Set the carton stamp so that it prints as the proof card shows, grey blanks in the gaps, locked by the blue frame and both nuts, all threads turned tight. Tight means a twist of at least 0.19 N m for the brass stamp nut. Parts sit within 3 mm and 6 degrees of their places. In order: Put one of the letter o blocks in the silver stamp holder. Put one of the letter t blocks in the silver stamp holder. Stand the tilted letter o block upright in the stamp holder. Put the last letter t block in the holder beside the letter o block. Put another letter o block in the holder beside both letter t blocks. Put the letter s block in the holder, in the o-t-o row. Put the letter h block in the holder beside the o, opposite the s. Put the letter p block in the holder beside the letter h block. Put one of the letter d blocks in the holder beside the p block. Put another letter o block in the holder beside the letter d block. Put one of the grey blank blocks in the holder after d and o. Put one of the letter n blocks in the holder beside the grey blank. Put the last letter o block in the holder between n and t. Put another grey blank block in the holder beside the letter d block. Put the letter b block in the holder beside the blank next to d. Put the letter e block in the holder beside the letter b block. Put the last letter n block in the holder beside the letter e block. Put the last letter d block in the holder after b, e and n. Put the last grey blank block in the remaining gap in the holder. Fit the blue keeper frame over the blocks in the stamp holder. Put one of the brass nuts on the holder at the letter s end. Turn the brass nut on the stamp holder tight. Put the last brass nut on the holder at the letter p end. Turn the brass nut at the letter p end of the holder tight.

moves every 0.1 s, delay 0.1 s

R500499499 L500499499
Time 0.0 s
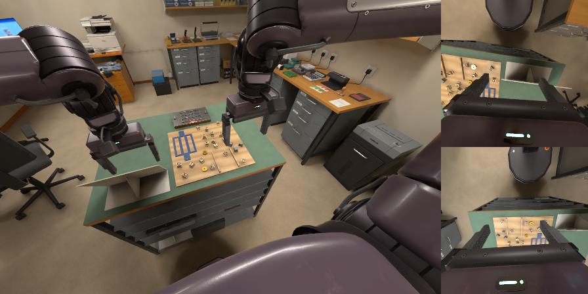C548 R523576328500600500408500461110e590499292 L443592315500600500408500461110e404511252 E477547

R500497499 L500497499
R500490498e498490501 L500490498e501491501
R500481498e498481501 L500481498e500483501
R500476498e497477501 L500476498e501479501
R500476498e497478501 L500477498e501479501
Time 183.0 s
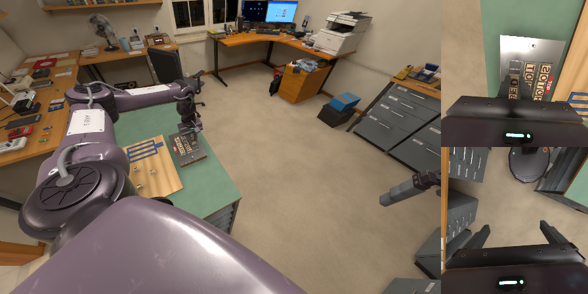C550 R597575267500600500418500558110e603498191 L468652384500600500411500454018e423558331 E535550

L500508498
L501507498
L501505499
L500504499
L500502499
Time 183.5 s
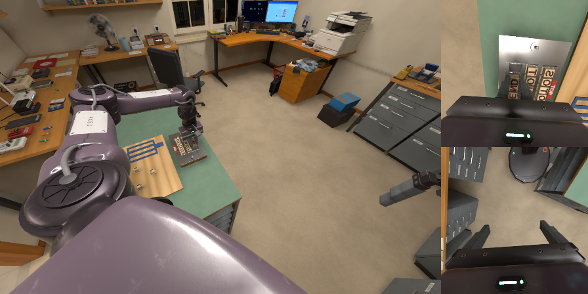C550 R597575267500600500418500558110e603498191 L468656384500600500411500454018e424559331 E535550

hold
hold
L501502498
L501504498500500500510
L500505498500500500508
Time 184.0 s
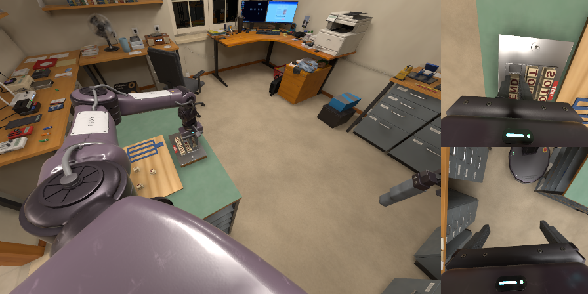C550 R597575268500600500418500558110e603498191 L468658384500600500411500454018e424560331 E535550

L500501499
hold
L500496499500500500500
L500484498
L499472497500502500500
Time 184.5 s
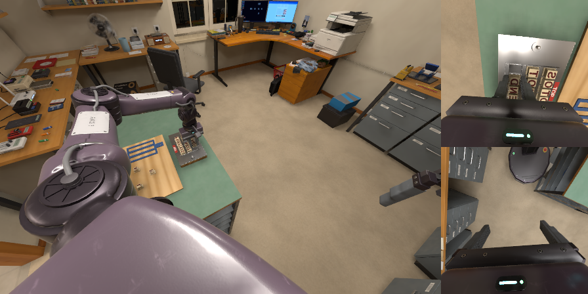C550 R597575267500600500418500558110e603498191 L468657383500600500411500454026e424560331 E535550

L491471489500511500500
L482476479500523500500
L471488468500537500500
L462498460500547500500
L459503456500551500500
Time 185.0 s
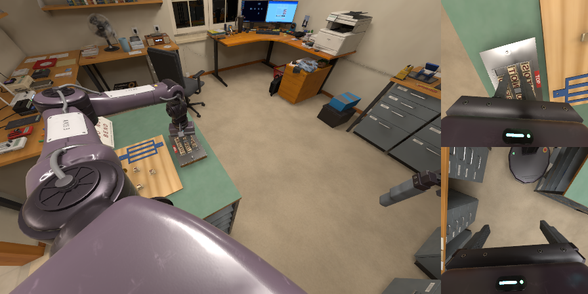C550 R597575267500600500418500558110e603498191 L456647371500600500400500505026e408555319 E535550

L460504455500553501500
L460503456500553501500e470495458
L460503456500553500500e472495454
L460503456500553500500e476494450
L460503456500553500500e482490451
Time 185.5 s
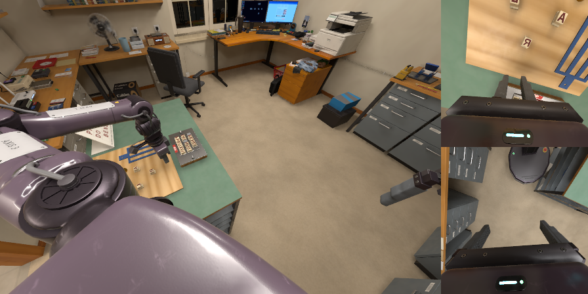C550 R597575268500600500418500558110e603498192 L434649348500600501450500587026e391552293 E535550

L459503456500553501500e487486452
L460503457500553501500e491484452
L461503457500552500500e496480453
L461503458500551500500e500477455
L461502458500552500500e504475460
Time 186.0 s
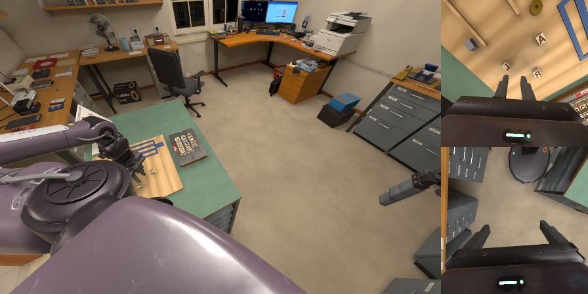C550 R597575268500600500418500558110e603498192 L412651325500600500545500589026e387542267 E535550

L462502458500551500500e507474466
L466503462500545501500e508476474
L472504470501537501500e508478486
L482508481500525500500e506479505
L491511490500513500500e503486516
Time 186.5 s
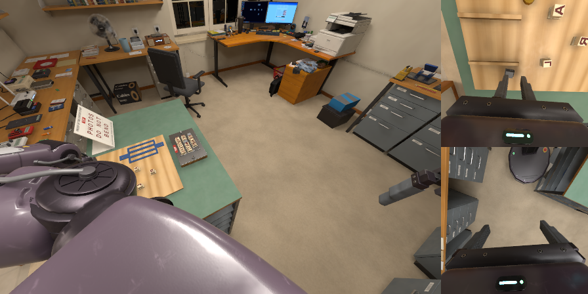C550 R598575268500600500418500558110e604498193 L395654308500600500594500535026e391529257 E535550

L497508496500505500500
L499502498
hold
hold
hold
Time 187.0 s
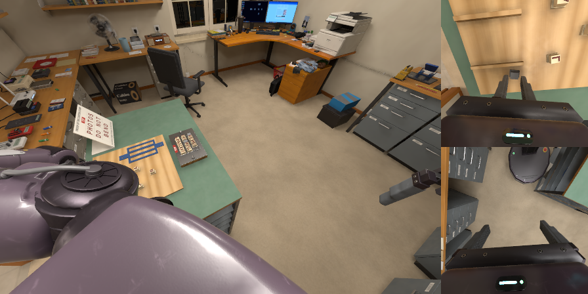C550 R597575268500600500418500558110e604498192 L394656306500600500595500531026e391527259 E535550

L501507499e499500511
L501514500500499500500e498500519
L500515500e498503517
L499512499
L500506498
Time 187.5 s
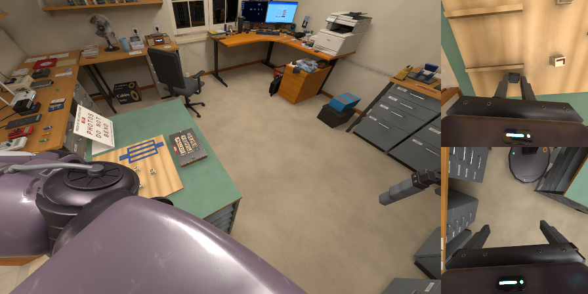C550 R598575268500600500418500558110e603498192 L394662306500600500595500532026e391529266 E535550

hold
hold
L500499499500500500487
hold
hold
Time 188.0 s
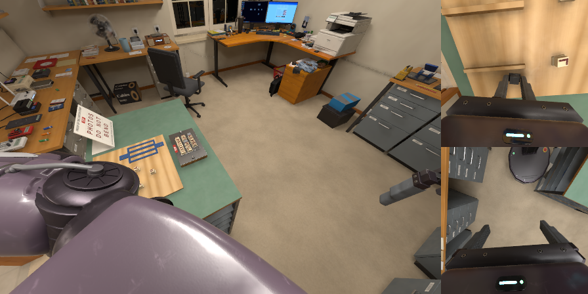C550 R598575268500600500418500558110e603498192 L394662306500600500595500532026e390529266 E535550

hold
hold
hold
L501499498501500500492
hold
L500500499500500500500
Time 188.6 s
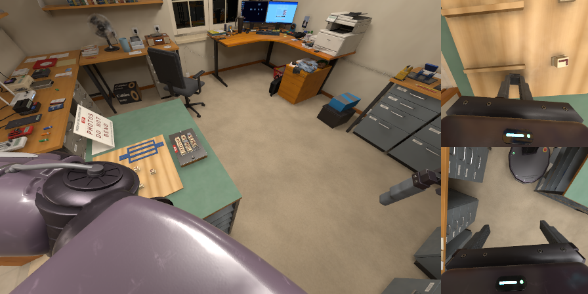C550 R597575268500600500418500558110e604498192 L395662306500600500595500532018e391529266 E535550

hold
hold
hold
hold
L500487499
L501475500500499500500
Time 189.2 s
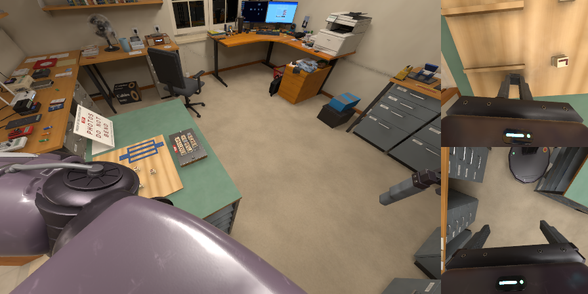C550 R597575268500600500418500558110e603498192 L394662306500600500595500532018e390529266 E535550

L506469503500493500500
L514470510500484500500e504492488
L526481522500469500500e496509500
L536493534500455500500e490523517
L540499539500450500500e489529528
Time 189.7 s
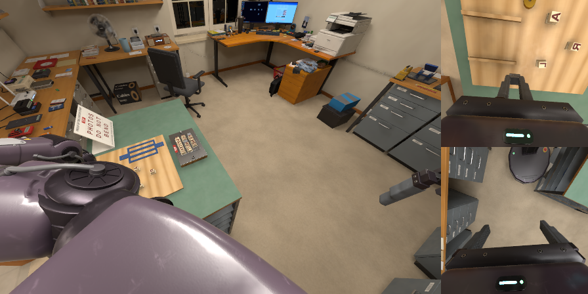C550 R597575268500600500418500558110e603498193 L403649314500600500578500563018e390528264 E535550

L540500540500449500500e492530535
L540499539500449499500e496528540
L541498537500449499500e501527544
L542498537500448500500e505526547
L543498539500446500500e510526549
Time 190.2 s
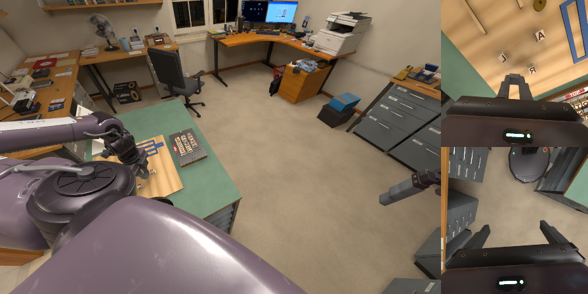C550 R597575268500600500418500558110e604498192 L423649334500600500503500600018e389540280 E535550

L543498540500446500500
L543498540500446500500
L543498540501446500500
L543498539501446500500
L542498539500446500500
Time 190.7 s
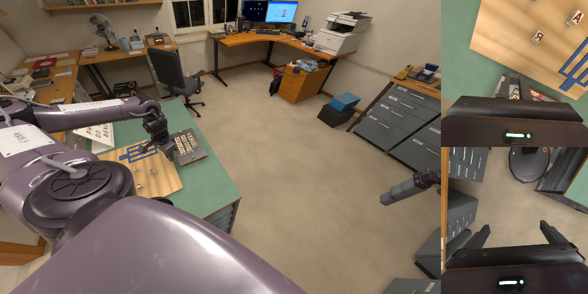C550 R597574268500600500418500558110e603498191 L449648358500600500411500546018e402554312 E535550

L542498538500447500500e538512541
L538499534501453500500e537509534
L532499530501460500500e534507527
L521504519501472499500
L511507509501485500500
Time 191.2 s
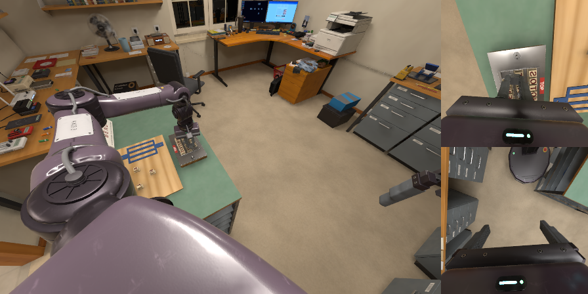C550 R597575267500600500418500558110e603498191 L469648377500600500407500462018e419559328 E535550

L503506503501494500500
L501502499
hold
L500499499500500500500
hold
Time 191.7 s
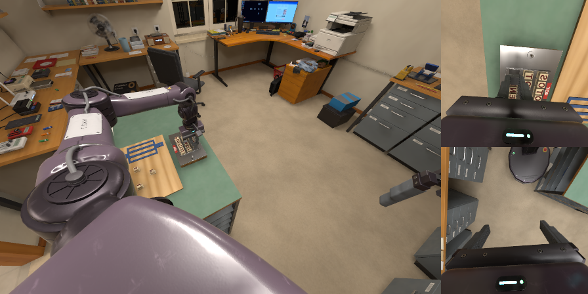C550 R597575267500600500418500558110e603498191 L471651379500600500411500454018e421560329 E535550

hold
hold
hold
L501499497500499500500
L501501496
L501504497
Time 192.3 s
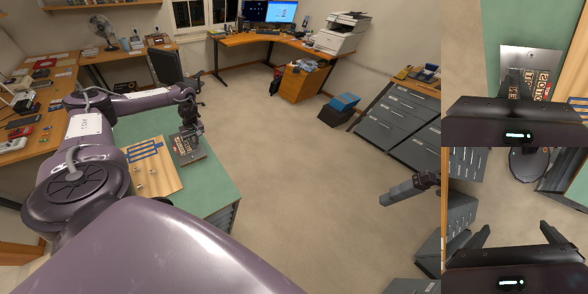C550 R597575267500600500418500558110e603498191 L471651379500600500411500454018e421560329 E535550

L500506498
L500507499
L500508499
L501507498
L501505498
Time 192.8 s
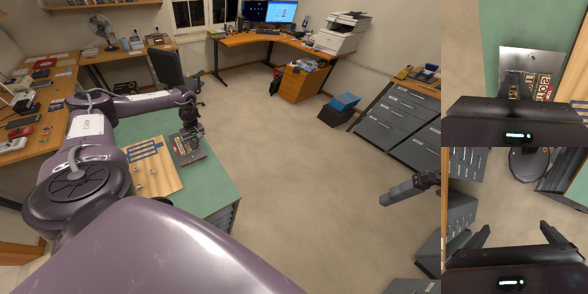C550 R597575267500600500418500558110e603498191 L471655379500600500411500454018e421562329 E535550

L500503499
L500501499
hold
hold
L500502498
L500504498500500500510
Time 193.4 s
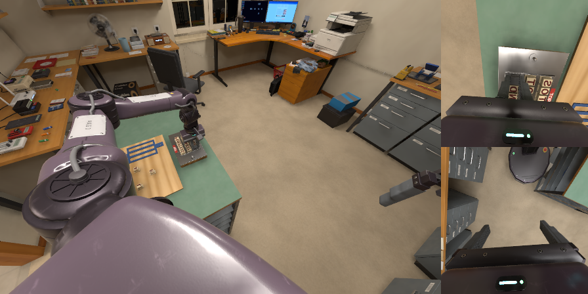C550 R597575267500600500418500558110e603498191 L471657379500600500411500454018e422562329 E535550

L500503498500500500508
hold
hold
hold
hold
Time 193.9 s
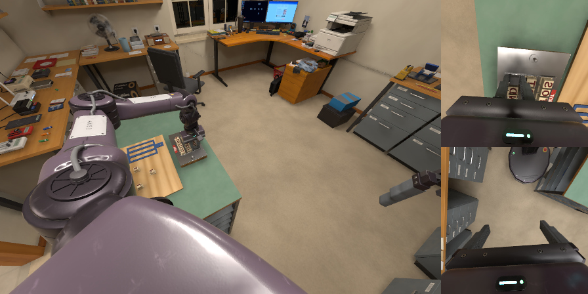C550 R597575267500600500418500558110e603498191 L471658378500600500411500454026e422563330 E535550

L500496499
L500484499
L498473499500502500500
L488472501500510500503
L474479503500521500506
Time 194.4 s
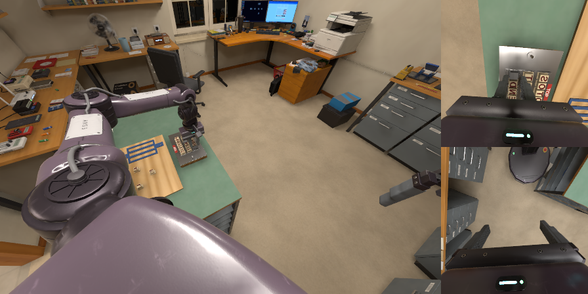C550 R597575267500600500418500558110e603498191 L468650379500600500409500460026e419560328 E535550

L457491506500534500500
L443502509500544500511
L438507510500548500500
L440508510500548500504
L441507510501548501500
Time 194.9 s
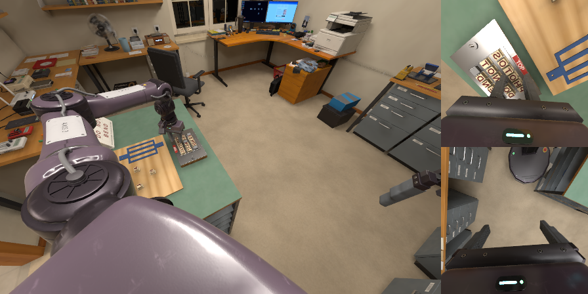C550 R597575268500600500418500558110e603498191 L440650384501600499407501536041e410557321 E535550

L443507510501548501500
L449507507500542501500
L459506506500534500500
L475508504501522500500
L489511501501511501503
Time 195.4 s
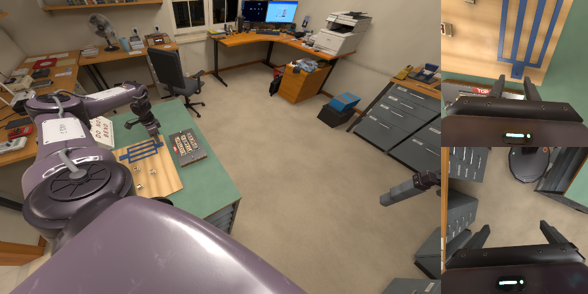C550 R597575268500600500418500558110e604498191 L415655389501600500451501587041e409558320 E535550

L496507499
L499501499500501500500
L501499498
hold
L500499498
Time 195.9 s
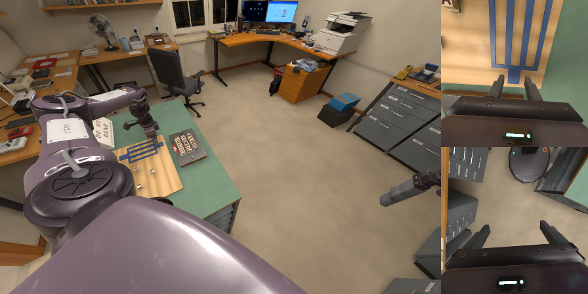C550 R597575267500600500418500558110e603498191 L414657389500600500454500589044e410559321 E535550

hold
hold
hold
L501508498
L502516498
L502517499e508505506
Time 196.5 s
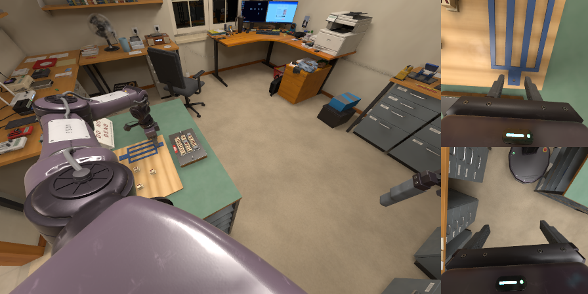C550 R597575268500600500418500558110e603498191 L414661389500600500454500589044e411560322 E535550

L500514499e508502506
L500507499
L500502498
hold
L500498498501499500478
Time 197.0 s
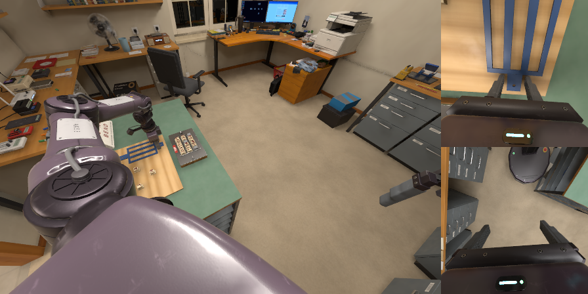C550 R597575267500600500418500558110e603498191 L414665389500600500454500589044e413561323 E535550

hold
L500499499500500500500
hold
hold
hold
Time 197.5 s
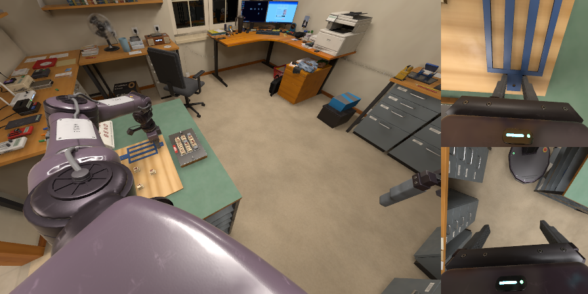C550 R597575267500600500418500558110e603498191 L414665389500600500454500589031e412561323 E535550

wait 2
L500487498
L501475498500501500500
L507467496500505500500
L514467492500512501500
L532477485500527501500
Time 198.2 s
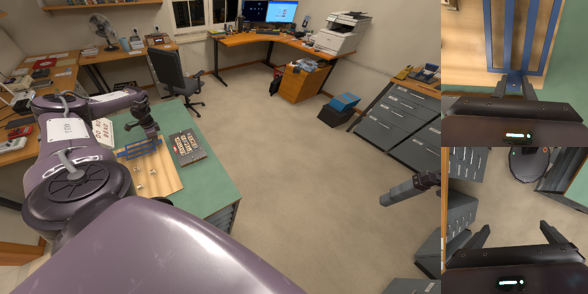C550 R597575267500600500418500558110e604498191 L416655388500600500459500591031e408557319 E535550

L550490478500542500500
L559496475500549500500
L560498473499551500500
L560498473499551500500
L558497474500550500500
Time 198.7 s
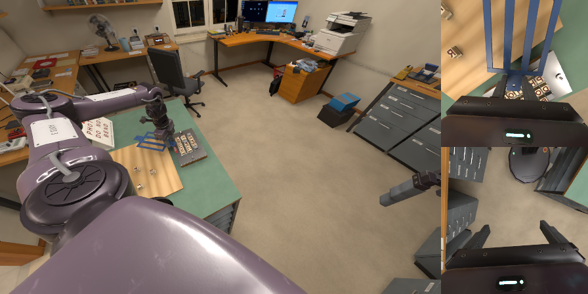C550 R597575268500600500418500558110e603498191 L444651377500600500540500591031e407556318 E535550

L551498477500544500500
L542500481500535500500
L527504488500523500500
L513507494501512500500
L504505497e505499505
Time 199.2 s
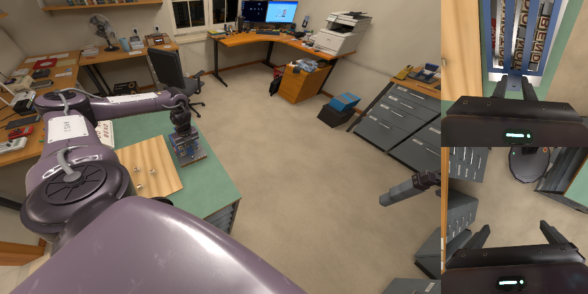C550 R597575268500600500418500558110e603498191 L465651368500600499587500549031e412558323 E535550

hold
hold
hold
hold
L500502498
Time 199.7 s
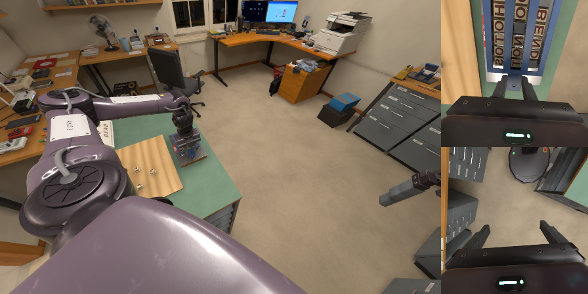C550 R597575268500600500418500558110e603498191 L467653367500600500589500546031e413557324 E535550

L500504498
L500504498
L500503499
L500502499
L500501499
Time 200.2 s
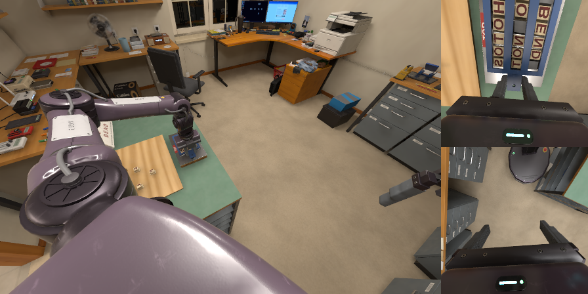C550 R597575268500600500418500558110e603498191 L467655367500600500589500546031e413558324 E535550

L500502499
L501502499
L501501498
hold
hold
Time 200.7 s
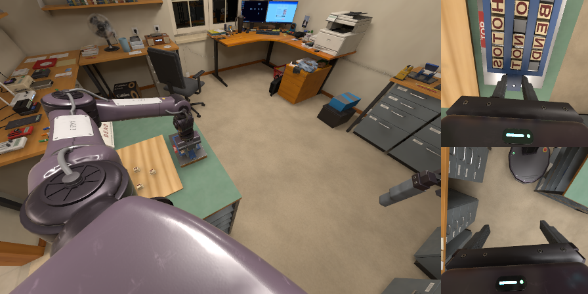C550 R597575268500600500418500558110e603498191 L467657367500600500589500546031e413558324 E535550

hold
L500499499500500500500
L500500499
L500502499
L500503499
L500503499
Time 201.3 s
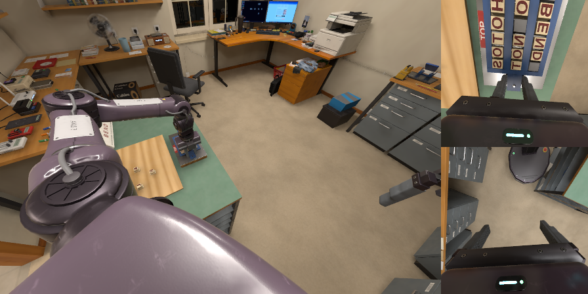C550 R597575268500600500418500558110e603498191 L467658367500600500589500546031e414558324 E535550

L500502498
hold
L500499499
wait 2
L500499499500500500510
hold
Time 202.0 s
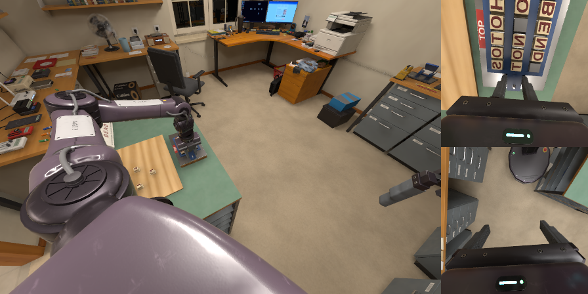C550 R597575268500600500418500558110e603498191 L467659367500600499589500546031e414559325 E535550

hold
hold
L500497498
L500487498
L499476498
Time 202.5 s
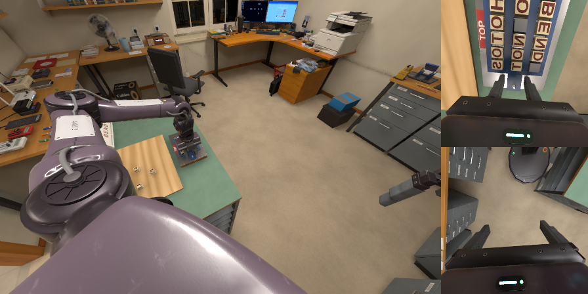C550 R597575268500600500418500558110e603498191 L466657367500600499589500546041e414558324 E535550

L492472496
L480474493
L462485489
L446498485
L438504483
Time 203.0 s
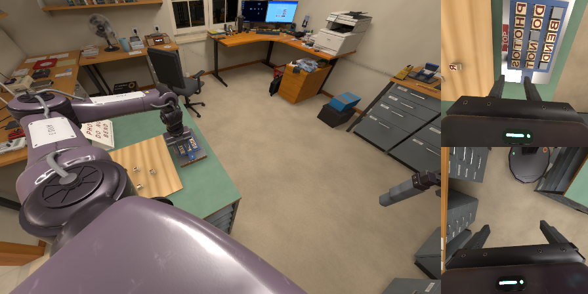C550 R597575267500600500418500558110e603498191 L454647364500600500589500546041e405555317 E535550

L437505483500500500497
L438505483501500500497e478495463
L438505483500500501497e482496464
L438505483e487494469
L437505483e490494472
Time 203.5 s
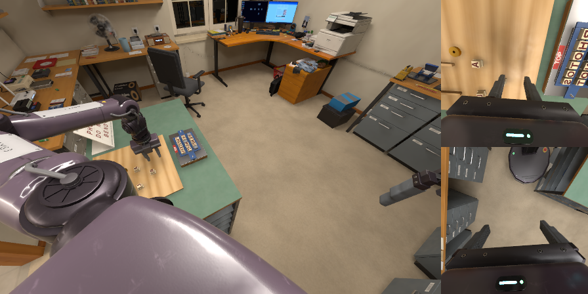C550 R597575268500600500418500558110e603498192 L416650355500600500589500546041e391550292 E535550

L438504483
L440505484
L449505486
L460505488
L475508492
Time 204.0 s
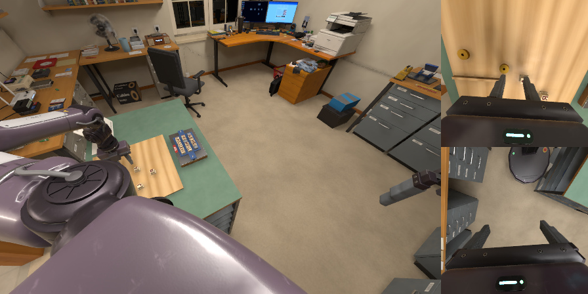C550 R598575268500600500418500558110e604498192 L387654347500600499589500546038e389547283 E535550

L488510496
L497507499
hold
L501499499501500500500
hold
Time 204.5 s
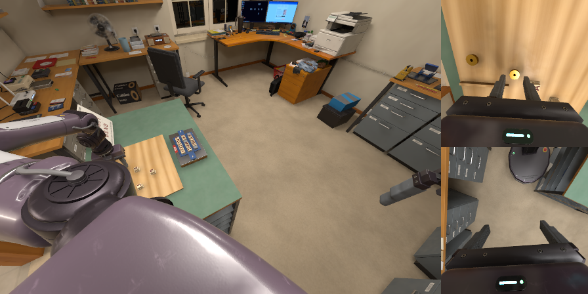C550 R598575268500600500418500558110e604498192 L384657347500600500589500546038e389547283 E535550

hold
L500507498
L500515498
L500517499e502509509
L500513499
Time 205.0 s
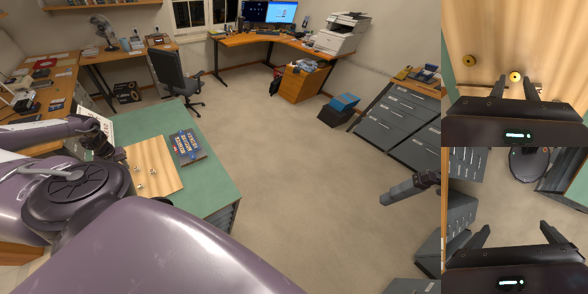C550 R598575268500600500418500558110e604498192 L383661346500600500589500546038e389548285 E535550

L500506499
hold
hold
L501499499500500500479
hold
